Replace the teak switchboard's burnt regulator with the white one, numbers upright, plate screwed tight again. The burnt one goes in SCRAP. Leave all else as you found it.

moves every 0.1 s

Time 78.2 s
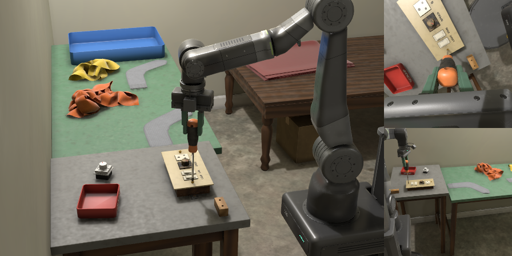C528 R494693608499600500599501484031e580600597

R500502500500445500500
R501502500500443500500
R501502500500442500500
R500502500500442500500
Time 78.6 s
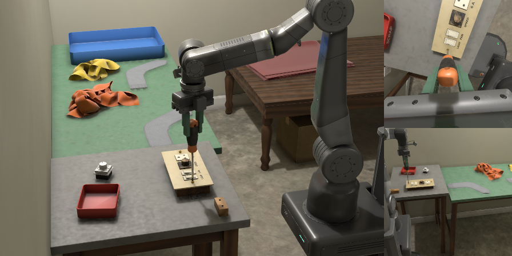C528 R494693609499600500577501564031e580600597

R500502500500443499500
R500502500500443499500
R501502500500443500500
R501502500500442500500
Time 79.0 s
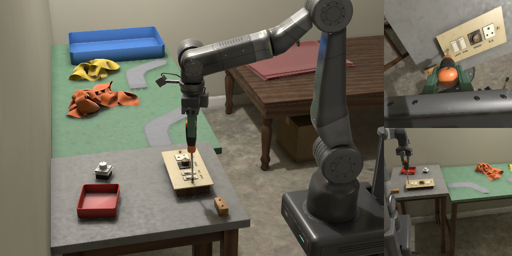C528 R494693609499600500501500600031e579600597

R501502500500442500500
R500502499500443499500
R500502499500443499500
R501502499500442500500
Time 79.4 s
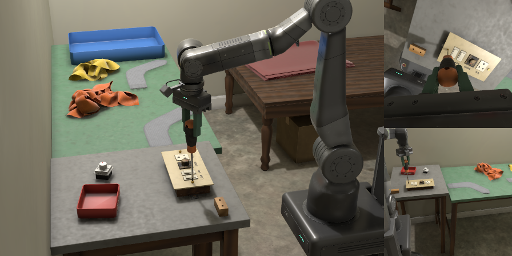C528 R493693609500600500424500565031e579600597

R501502499500442500500
R501502499500443500500
R501502499500443499500
R501502499500442499500
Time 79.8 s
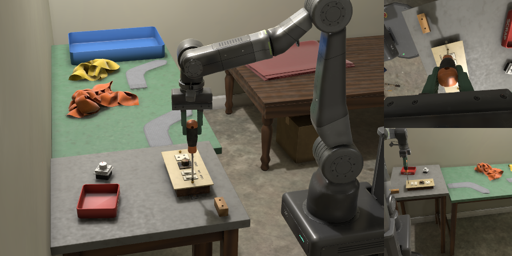C528 R493693608500600500401500484031e579600597

R501502500500442500500
R502502500500443500500
R501502500500443500500
R501502499501446499500
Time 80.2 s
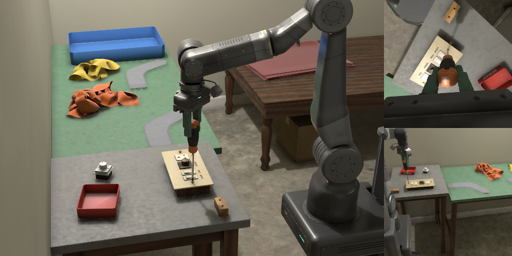C528 R494693608500600500449500414031e579600597

R501502500501466499500
R501502500500488500500
hold
hold
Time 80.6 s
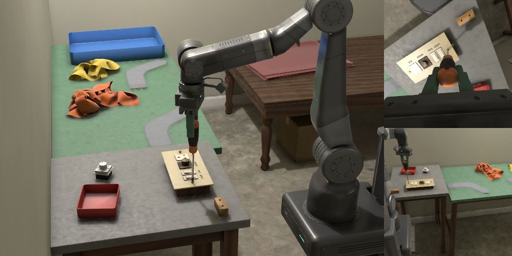C528 R494693608500600500477500403031e579600597

R501498500500502500500
R501495500500507500500
R501495500500526500500
R500497500500546500500
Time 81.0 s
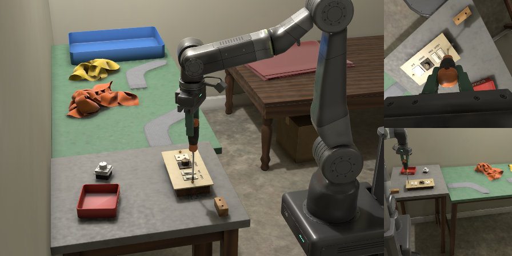C528 R494692608500600500459500409031e580600597

R500499500500554499500
R500500501500556499500
R500500501500556500500
R501499500500556500500
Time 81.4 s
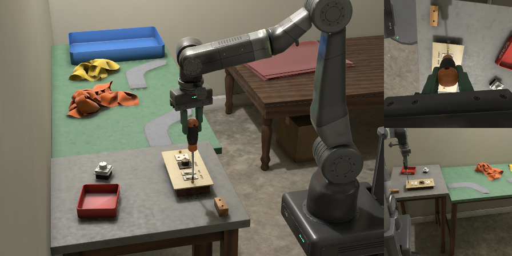C528 R493692609501600500404500471031e579600597

R502499500500556500500
R501499500500556500500
R501499500500556500500
R501499500500556500500
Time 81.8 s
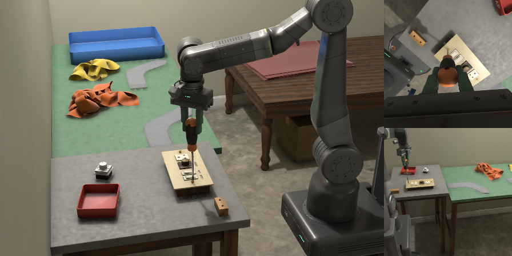C528 R494692609500600499416500554031e579600597

R501500500500556500500
R501500500500557500500
R501499500500557500500
R501499500500556500500
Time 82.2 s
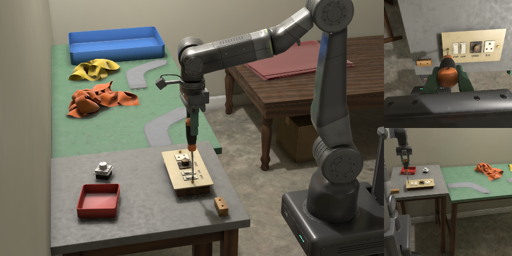C528 R494692609500600500487500599031e580600597

R501500500500556500500
R501500500500556500500
R501499499500556500500
R501499499500556500500
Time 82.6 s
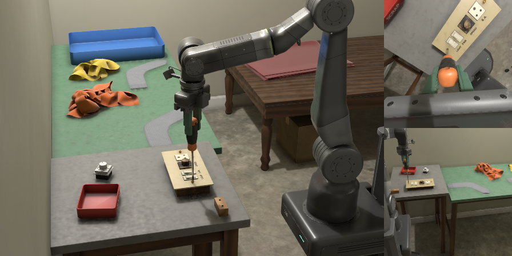C528 R494692609500600500566500575031e580600597

R501499500500556500500
R501499500500556500500
R500500500500557501500
R500500499500553501500
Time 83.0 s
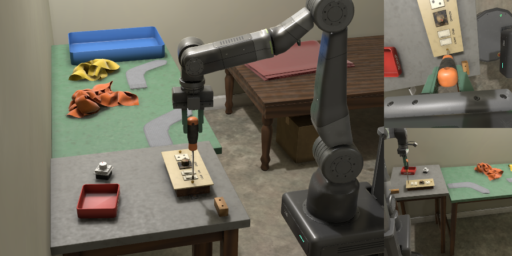C528 R494692608500600500600500498031e580600597

R501502499500532500500
R501505500500507500500
R500505500500478500500
R501502501500454500500
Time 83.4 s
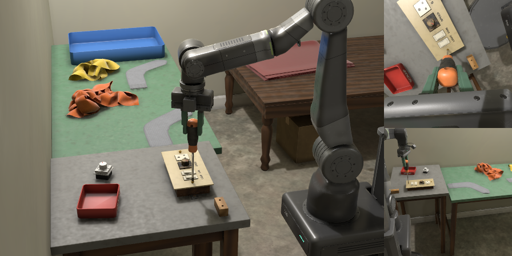C528 R494693608500600500599500485031e579600597

R501502501500445500500
R501502500500443500500
R500502500500442500500
R500502500500443500500
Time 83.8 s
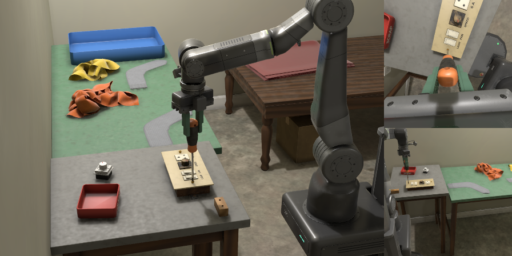C528 R494693609499600500576501565031e580600597

R500502500500443500500
R501502500500442500500
R501502500500443500500
R500502500500443500500
